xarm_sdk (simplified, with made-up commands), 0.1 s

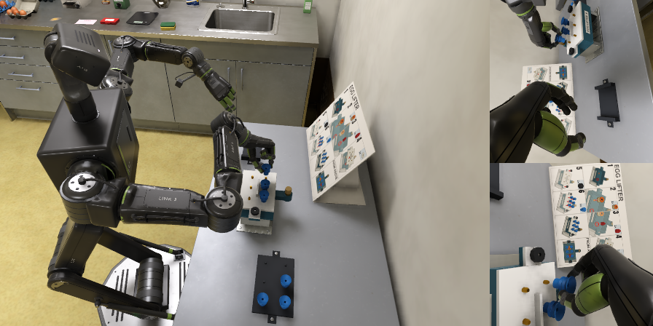R 520 2 164, 25 -44 -87, 87 49 0, 11, tips 18 28 124, 15 64 125, 7 45 62, -10 43 56, -22 41 51. L 430 329 200, 50 18 -85, -34 94 0, 39, tips 16 -20 124, 23 -73 125, 7 -74 125, -10 -40 66, -21 -39 59. Base. Camera 333 -746 938, 11 71 -70, 99 -14 1
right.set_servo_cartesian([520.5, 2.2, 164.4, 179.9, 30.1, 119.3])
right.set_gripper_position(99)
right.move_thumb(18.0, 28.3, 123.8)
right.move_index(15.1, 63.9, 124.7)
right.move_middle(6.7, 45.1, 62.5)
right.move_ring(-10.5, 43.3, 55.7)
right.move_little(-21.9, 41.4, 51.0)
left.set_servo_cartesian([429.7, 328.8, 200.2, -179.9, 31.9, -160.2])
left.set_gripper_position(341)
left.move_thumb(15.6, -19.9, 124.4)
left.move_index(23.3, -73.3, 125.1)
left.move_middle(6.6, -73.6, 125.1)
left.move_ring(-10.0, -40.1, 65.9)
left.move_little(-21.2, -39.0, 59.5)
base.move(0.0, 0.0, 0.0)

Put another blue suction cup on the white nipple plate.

right.set_servo_cartesian([520.9, 2.5, 161.3, 179.9, 30.1, 119.4])
right.set_gripper_position(0)
right.move_thumb(19.7, 47.4, 117.7)
right.move_index(19.0, 45.1, 118.2)
right.move_middle(6.7, 44.3, 63.0)
right.move_ring(-10.7, 43.7, 55.4)
right.move_little(-21.5, 41.4, 51.0)
left.set_servo_cartesian([429.7, 328.9, 200.2, -179.9, 31.9, -160.2])
left.set_gripper_position(337)
left.move_thumb(16.2, -20.1, 124.7)
left.move_index(23.3, -72.7, 125.1)
left.move_middle(6.5, -72.8, 125.0)
left.move_ring(-10.0, -40.2, 65.8)
left.move_little(-21.4, -39.5, 59.1)
